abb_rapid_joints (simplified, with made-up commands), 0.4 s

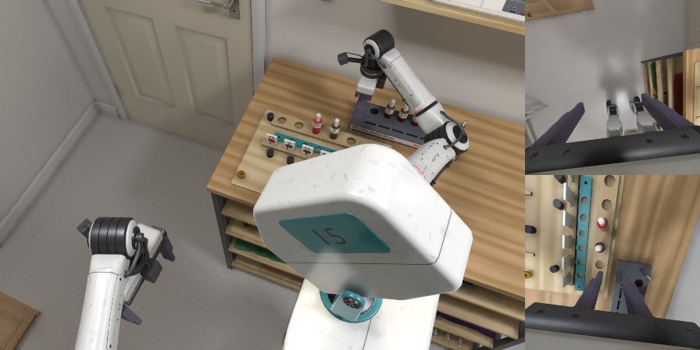R joints -49 57 76 94 -111 112 -31, 170 -670 136, -1 -1 -100, 2 -100 1, 44. L joints 117 25 -94 94 -65 96 -111, 432 86 307, 0 0 -100, 0 -100 0, 128. Torso joints 389. Base. Camera 128 234 1172, 19 -47 -86, -93 -38 0
T_ROB_R: MoveAbsJ [-49.3,57.1,75.5,94.3,-111.4,111.8,-30.9], v10, fine, tool0;
T_ROB_R: g_MoveTo 43.6;
T_ROB_L: MoveAbsJ [117.2,25.4,-94.0,93.7,-65.0,96.2,-111.2], v10, fine, tool0;
T_ROB_L: g_MoveTo 128.0;
Set_torso [389.5];
Set_base [0.0,0.0,0.0];

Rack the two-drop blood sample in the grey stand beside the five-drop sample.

T_ROB_R: MoveAbsJ [-45.6,61.4,66.2,99.3,-107.7,109.1,-18.9], v200, fine, tool0;
Set_base [0.1,0.0,0.0];
